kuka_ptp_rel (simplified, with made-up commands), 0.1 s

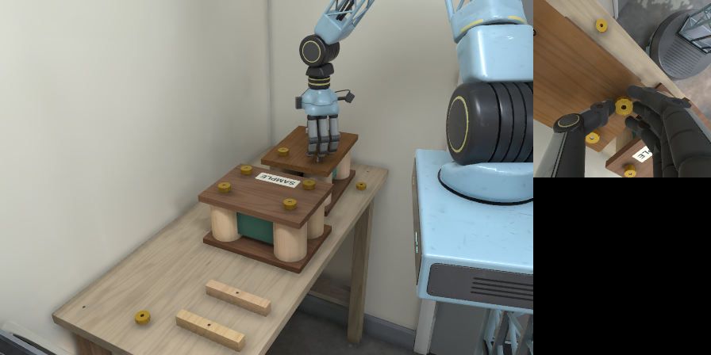R joints 78 40 33 115 -34 37 -137, 415 -458 194, -1 3 -100, -41 91 3, 25, tips 0 -22 176, 30 16 177, 0 26 179, -30 17 177. Torso joints 624. Base. Camera 245 782 754, 22 -86 -47, -97 -24 -3

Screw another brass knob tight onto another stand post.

PTP_REL {A1 -0.12, A2 0.23, A3 -0.19, A4 -0.04, A5 -0.17, A6 -0.19, A7 0.10}
GRIP(9.8)
SET_thumb({thumb_x 0.0, thumb_y 1.0, thumb_z -0.5})
SET_index({index_x 0.0, index_y -1.3, index_z 0.0})
SET_ring({ring_x 0.0, ring_y -1.3, ring_z 0.0})
